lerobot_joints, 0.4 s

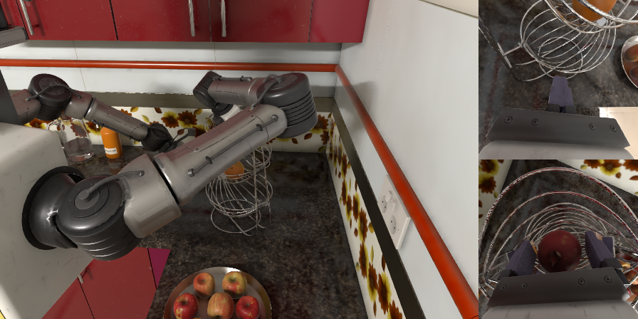R joints 110 41 -114 100 70 -84 103, 609 -280 342, 41 -38 -83, -68 -74 0, 85. L joints 94 3 -131 69 1 22 94, 598 -116 169, 7 -76 -65, -100 -9 0, 0. Torso joints 511. Base. Camera -262 -546 796, 81 26 -53, 29 -96 -1
{"right_j1.pos": 110.1, "right_j2.pos": 40.6, "right_j3.pos": -114.1, "right_j4.pos": 100.1, "right_j5.pos": 69.6, "right_j6.pos": -83.5, "right_j7.pos": 103.1, "right_grip.pos": 90, "left_j1.pos": 93.7, "left_j2.pos": 2.6, "left_j3.pos": -131.1, "left_j4.pos": 68.6, "left_j5.pos": 1.0, "left_j6.pos": 21.8, "left_j7.pos": 93.7, "left_grip.pos": 0, "t1.pos": 510.8, "forward.pos": 0.0, "left.pos": 0.0, "turn_left.pos": 0.0}

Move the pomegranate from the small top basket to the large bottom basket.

{"right_j1.pos": 109.8, "right_j2.pos": 40.7, "right_j3.pos": -114.3, "right_j4.pos": 100.0, "right_j5.pos": 69.3, "right_j6.pos": -83.3, "right_j7.pos": 103.1, "right_grip.pos": 87, "left_j1.pos": 93.7, "left_j2.pos": 2.7, "left_j3.pos": -131.1, "left_j4.pos": 68.7, "left_j5.pos": 1.0, "left_j6.pos": 21.8, "left_j7.pos": 93.7, "left_grip.pos": 1, "t1.pos": 510.5, "forward.pos": 0.0, "left.pos": -0.1, "turn_left.pos": 0.0}
